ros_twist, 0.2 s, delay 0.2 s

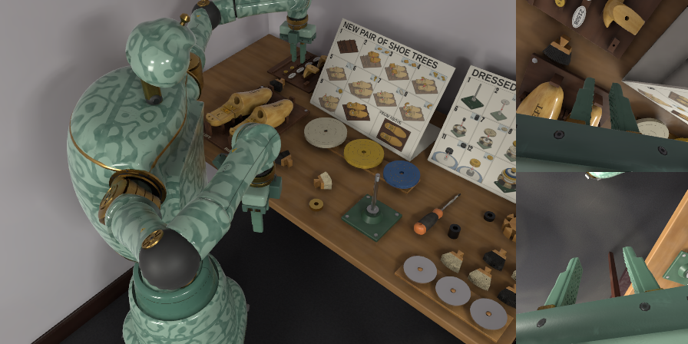R 338 -185 1120, -1 0 -100, 7 100 0, 53. L 357 626 991, 2 -5 -100, 95 -31 4, 20. Base. Camera 477 -903 1982, -13 70 -71, 99 13 -6

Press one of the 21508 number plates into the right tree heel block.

right_twist: {linear: {x: 0.000, y: 0.000, z: 0.000}, angular: {x: 0.00, y: 0.00, z: 0.00}}
right_gripper: {position: 0.053}
left_twist: {linear: {x: -0.061, y: 0.084, z: 0.012}, angular: {x: 0.07, y: -0.02, z: -0.51}}
left_gripper: {position: 0.020}
cmd_vel: {linear: {x: 0.000, y: 0.000}, angular: {z: 0.00}}
